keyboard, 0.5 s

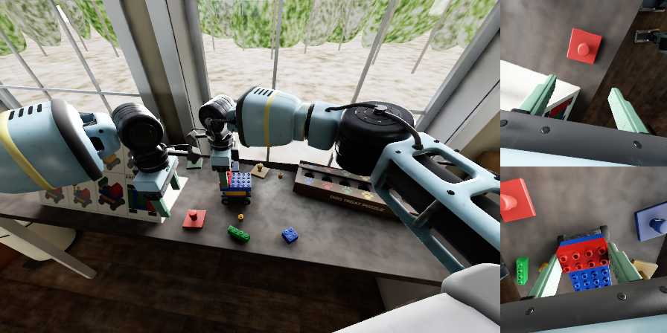R -76 405 403, -1 100 0, 1 0 100, 62. L -204 376 293, -1 100 0, -1 0 -100, 75. Base. Camera 1292, 0 67 74, 100 0 0

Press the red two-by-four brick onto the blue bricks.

R> a1 r16 z13
